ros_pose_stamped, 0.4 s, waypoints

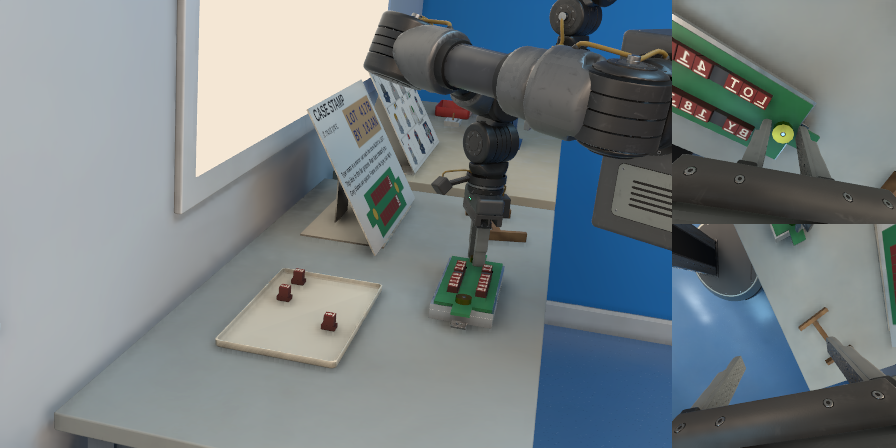R 440 -200 252, 0 0 -100, 93 37 0, 104. L 427 23 42, 0 -1 -100, 77 -64 0, 33. Camera -448 1227 561, 68 -66 -31, -68 -73 7
right_pose: {position: {x: 0.4398, y: -0.1996, z: 0.2519}, orientation: {x: 0.559, y: 0.829, z: 0.002, w: 0.000}}
right_gripper: {position: 0.1044}
left_pose: {position: {x: 0.4266, y: 0.0233, z: 0.0425}, orientation: {x: 0.905, y: 0.425, z: -0.002, w: 0.003}}
left_gripper: {position: 0.0325}

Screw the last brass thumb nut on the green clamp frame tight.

right_pose: {position: {x: 0.4395, y: -0.2000, z: 0.2522}, orientation: {x: 0.559, y: 0.829, z: 0.002, w: 0.001}}
left_pose: {position: {x: 0.4264, y: 0.0224, z: 0.0419}, orientation: {x: 0.582, y: 0.813, z: -0.001, w: 0.002}}
